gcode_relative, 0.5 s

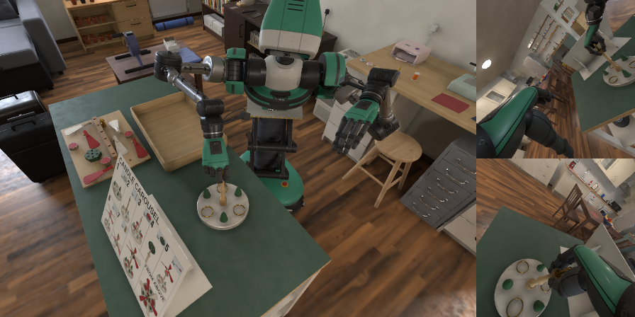R 604 -218 187, 0 0 -100, 97 22 0, 4, tips 15 36 124, 24 56 125, 5 55 125, -10 41 57, -21 40 52. L 556 148 310, 42 -6 -90, -65 67 -35, 96, tips 15 12 123, 21 -106 124, 4 -106 125, -13 -107 122, -28 -104 102. Base. Camera 1109 -155 834, -67 -2 -74, -5 100 2

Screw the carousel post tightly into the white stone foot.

T1 G91 G1 X0.3 Y-0.5 Z0.2 A0.1 B-0.4 C-55.0 S0.0
T1 M100 (ring) 0.1 0.9 -1.2
T1 M100 (little) -0.4 1.0 -1.2
